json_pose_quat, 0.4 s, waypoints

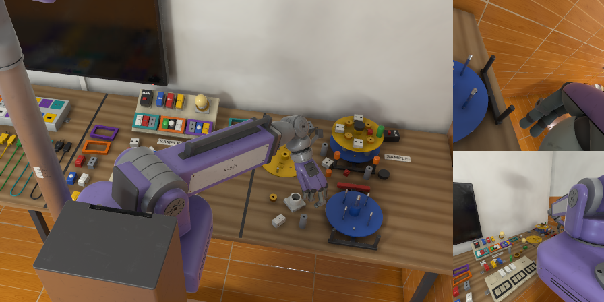R 347 -380 141, 1 -1 -100, -76 -65 0, 40, tips 15 20 122, 24 75 123, 6 75 123, -8 31 79, -18 32 70. Base. Camera -623 -305 1312, 68 13 -72, 19 -98 0
{"arm": {"position": [0.347, -0.380, 0.141], "rotation": [0.003, 0.908, -0.419, 0.007], "gripper": 0.040, "thumb": [0.015, 0.020, 0.122], "index": [0.024, 0.075, 0.123], "middle": [0.006, 0.075, 0.123], "ring": [-0.008, 0.031, 0.079], "little": [-0.018, 0.032, 0.070]}, "base": [0.000, 0.000, 0.000]}

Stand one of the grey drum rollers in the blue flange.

{"arm": {"position": [0.338, -0.361, 0.083], "rotation": [-0.003, 0.881, -0.474, 0.001], "gripper": 0.041, "thumb": [0.015, 0.019, 0.122], "ring": [-0.008, 0.031, 0.077]}}
